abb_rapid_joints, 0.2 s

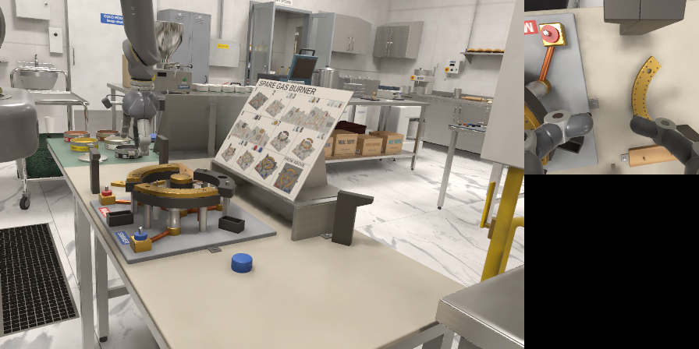R joints -27 43 26 104 -35 41 -30, 429 427 132, 0 9 -100, 8 99 9, 41, tips 0 -33 158, 30 124 157, 0 32 160, -30 124 157. Torso joints 843. Base. Camera 154 -740 405, 49 83 -27, 87 -49 8
MoveAbsJ [-27.1,43.0,25.9,103.5,-34.9,40.5,-29.9], vmax, fine, tool0;
g_MoveTo 41.3;
Set_thumb [0.0,-33.1,157.7];
Set_index [30.3,124.3,157.4];
Set_middle [0.0,31.5,160.4];
Set_ring [-30.3,124.5,157.2];
Set_torso [842.8];
Set_base [0.0,0.0,0.0];

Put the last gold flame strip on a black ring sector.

MoveAbsJ [-32.4,48.4,25.0,95.8,-37.3,43.5,-30.8], vmax, fine, tool0;
Set_thumb [0.0,-33.0,157.8];
Set_index [30.3,124.3,156.4];
Set_middle [0.0,31.2,160.2];
Set_ring [-30.3,124.4,157.2];
Set_base [-0.1,0.0,0.0];
